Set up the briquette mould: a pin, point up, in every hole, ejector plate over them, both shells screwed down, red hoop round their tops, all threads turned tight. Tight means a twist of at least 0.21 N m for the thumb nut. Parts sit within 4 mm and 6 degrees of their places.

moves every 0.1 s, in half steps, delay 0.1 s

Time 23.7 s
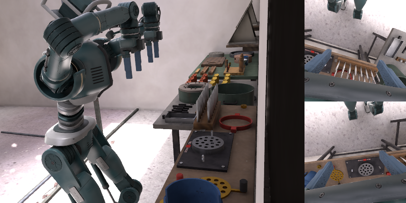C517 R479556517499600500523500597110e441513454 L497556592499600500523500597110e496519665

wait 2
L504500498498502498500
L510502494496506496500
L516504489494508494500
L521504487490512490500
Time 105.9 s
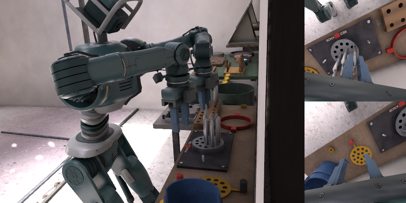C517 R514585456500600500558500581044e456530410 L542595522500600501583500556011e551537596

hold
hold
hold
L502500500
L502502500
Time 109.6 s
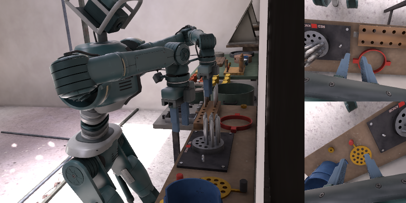C517 R514585456500600500558500581044e456530410 L552590556500600500540500592026e541537629

L521502571502462500500e466510555
L519502571502464500500
L519502571500464500500
L521500571500464500500
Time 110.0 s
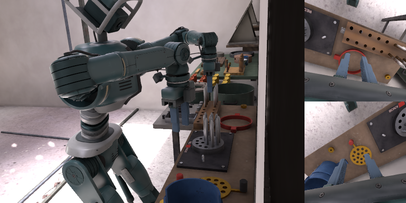C517 R514585456500600500558500581044e456530410 L557591571500600500512500599026e532540642

L521500571500464500500
L521500571502464500500
L521502571502464500500
L521502571500464500500
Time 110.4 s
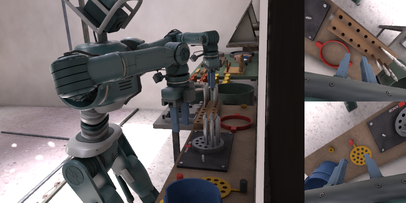C517 R514585456500600500558500581044e456530410 L561591587499600500485500599026e524544651

L521500571500464500500
L519504569502466500500
L519520565502470500500
L516536557500478500500
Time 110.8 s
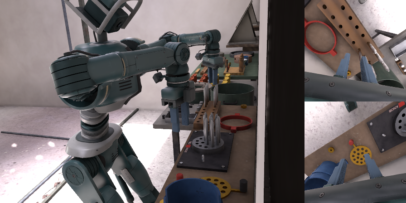C517 R514585456500600500558500581044e456530410 L565592601499600500462500593026e517546656

L510544536
L502546510
L500540500
L500528500
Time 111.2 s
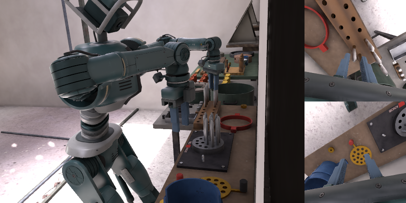C517 R514585456500600500559500581044e456530410 L567601607499600500456500590026e513549658

L500514500
hold
L500500498
L500500498500498500474
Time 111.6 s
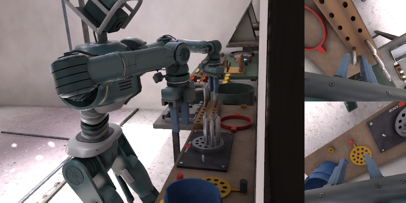C517 R514585456500600500558500581044e456530410 L567604607499600500456500590026e513549658

L500500500
hold
hold
hold
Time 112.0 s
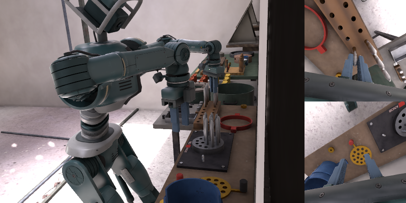C517 R514585456500600500558500581044e456530410 L567604607499600500455500589011e513550658

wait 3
L500484500
L500466500
L500448500
L498442494
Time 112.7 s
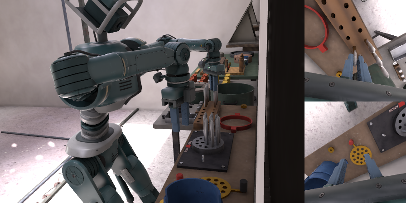C517 R514585456500600500558500581044e456530410 L567599607499600500455500589011e513549658

L489450466e514480489
L477466435
L470484413
L466498405500500500500
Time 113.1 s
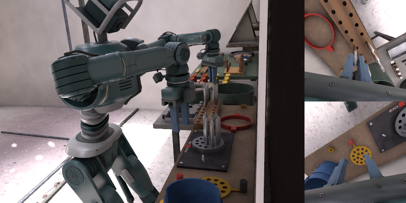C517 R514585456500600500558500581044e456530410 L564590599499600500455500589011e517545656

L464504403
L464504401
L464504401e554476444
L464502401e553476438
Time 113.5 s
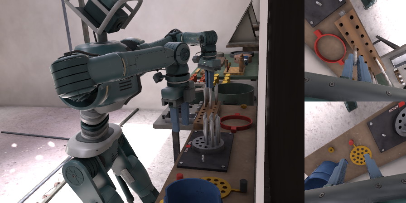C517 R514585456500600500558500581044e456530410 L557590578499600501455499589011e528542647

L464502403498502498500e551476428
L464504401e549478424
L466502403498500500500e547484416
L466502403e542486410
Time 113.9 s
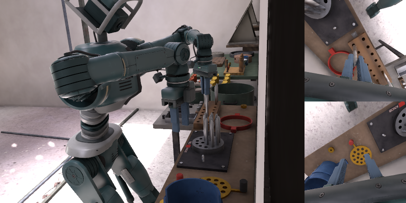C517 R514585456500600500558500581044e456530410 L548591557500600501455499590011e540536631

L464504401e536484404
L464502401e528484403
L464502401e522488399
L464502405e514492401
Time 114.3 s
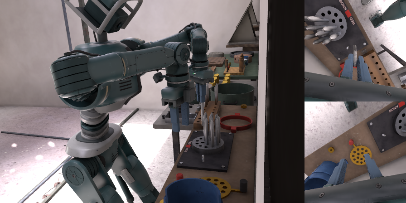C517 R514585456500600500558500581044e456530410 L540592532499600501455499589011e549532603

L464504403498500500500e508496400
L470504405e500498402
L494508408
L519512417
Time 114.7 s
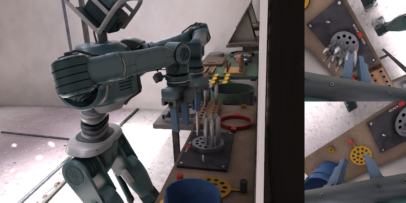C517 R514585456500600500558500581044e456530410 L533593514499600501455499589011e550532586

L528510441
L525508467
L515504487
L506500498
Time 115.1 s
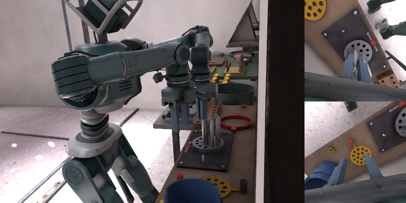C517 R514585456500600500558500581044e456530410 L537595500499600500455499589011e548534573

hold
hold
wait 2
L500502500
L500504500
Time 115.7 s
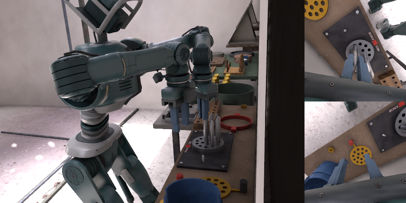C517 R514585456500600500558500581044e456530410 L538595499499600500455500589011e548534573

L500508500
L500510500
L498510500
L498510500
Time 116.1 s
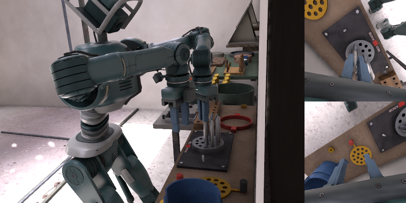C517 R514585456500600500559500581044e456530410 L538597499499600500455499589011e549536573

L500512500
L500512500
L500510500
L500510500
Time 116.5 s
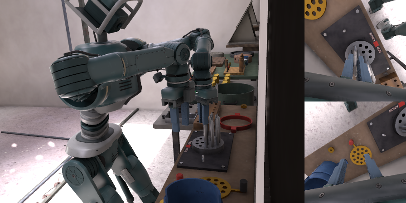C517 R514585456500600500559500581044e456530410 L538600499499600500455500589011e549537573

L500510500
L500510500
L500508500
L500504500500500500510
